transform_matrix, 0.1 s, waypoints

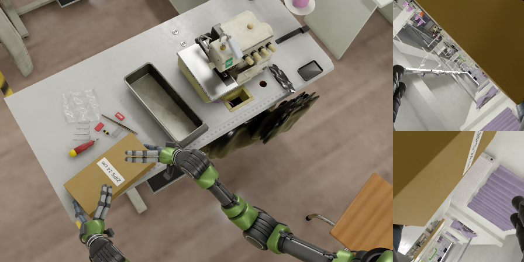R 864 -43 104, 80 53 -28, -15 62 77, 126, tips 0 -78 144, 12 74 147, -12 74 147. L 851 176 95, 79 -60 -11, 40 65 -65, 126, tips 0 79 144, 12 -74 147, -12 -74 147. Camera 432 288 1542, 22 -34 -91, -70 -71 9
right matrix: -0.581 -0.148 0.800 0.864 0.575 0.621 0.532 -0.043 -0.576 0.770 -0.276 0.104; gripper: 0.126; thumb: 0.000 -0.078 0.144; index: 0.012 0.074 0.147; middle: -0.012 0.074 0.147
left matrix: -0.457 0.403 0.793 0.851 -0.471 0.647 -0.600 0.176 -0.755 -0.648 -0.106 0.095; gripper: 0.126; thumb: 0.000 0.079 0.144; index: 0.012 -0.074 0.147; middle: -0.012 -0.074 0.147

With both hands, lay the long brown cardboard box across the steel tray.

right matrix: -0.588 -0.147 0.795 0.864 0.573 0.618 0.538 -0.038 -0.570 0.772 -0.279 0.106; gripper: 0.121; thumb: 0.000 -0.075 0.146
left matrix: -0.463 0.398 0.792 0.851 -0.480 0.639 -0.601 0.171 -0.746 -0.658 -0.105 0.097; gripper: 0.121; thumb: 0.000 0.074 0.146
